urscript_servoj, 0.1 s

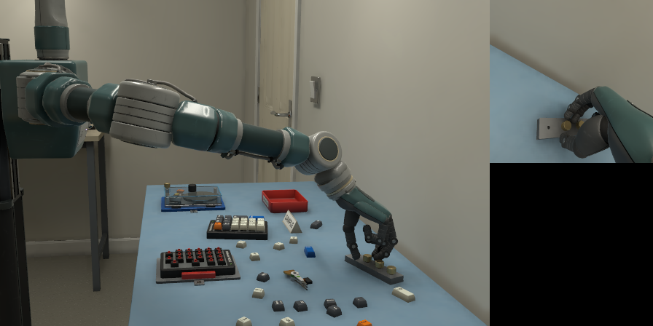R joints 89 56 -105 73 -110 44 -141, 678 -374 881, 0 -1 -100, 98 -18 0, 23, tips 15 28 124, 23 65 125, 7 66 125, -10 40 65, -21 38 57. Torso joints 664. Base. Camera 297 -1285 1246, 15 97 -20, 99 -15 1
servoj([1.5610, 0.9759, -1.8260, 1.2770, -1.9145, 0.7659, -2.4543])
rq_move(194)
set_thumb([0.015, 0.028, 0.124])
set_index([0.023, 0.065, 0.125])
set_middle([0.007, 0.066, 0.125])
set_ring([-0.010, 0.040, 0.065])
set_little([-0.021, 0.038, 0.057])
set_torso([0.664])
set_base([0.000, 0.000, 0.0000])

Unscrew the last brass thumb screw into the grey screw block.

servoj([1.6011, 0.9728, -1.8243, 1.3069, -1.9740, 0.8571, -2.3134])
set_thumb([0.015, 0.027, 0.124])
set_ring([-0.010, 0.040, 0.066])
set_base([0.000, 0.000, -0.0005])
